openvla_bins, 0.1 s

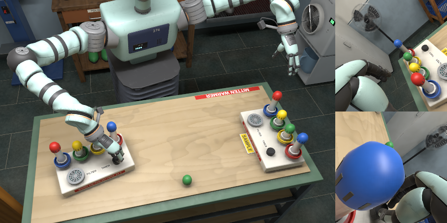R -182 157 978, 0 62 78, 84 43 -34, 9, tips 13 29 103, 19 50 105, 6 51 104. L 416 -170 1017, 0 62 79, -39 -72 57, 81, tips 13 10 103, 18 -89 104, 3 -90 105. Base. Camera 1806, 0 -62 -79

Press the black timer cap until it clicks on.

128 130 131 128 128 128 38 128 128 128 128 128 128 128 128 128 128 128 128 128 128 128 255 128 128 128 128 128 128 128 128 128 128 128 128
